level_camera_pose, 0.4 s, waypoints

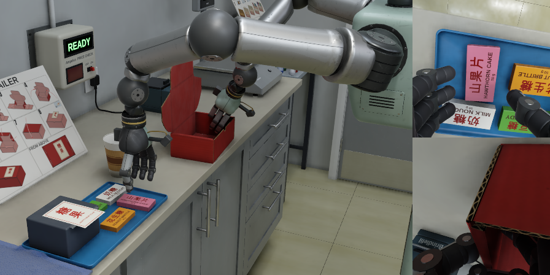R 47 639 1745, -36 81 47, -37 34 -87, 10, tips 0 1 139, 23 32 151, 0 29 153, -23 -21 97. L -166 621 1241, 1 100 -2, -32 -1 -95, 55, tips 0 37 145, 23 -36 146, 0 -36 147, -23 -36 147. Base. Camera 1598, 1 37 93, 100 -2 0
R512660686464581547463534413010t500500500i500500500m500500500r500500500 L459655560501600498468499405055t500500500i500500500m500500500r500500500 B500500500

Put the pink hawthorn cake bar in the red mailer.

R512660687465581546463533413000t500513490i500491499m500490499 L459668561501600498467498406055
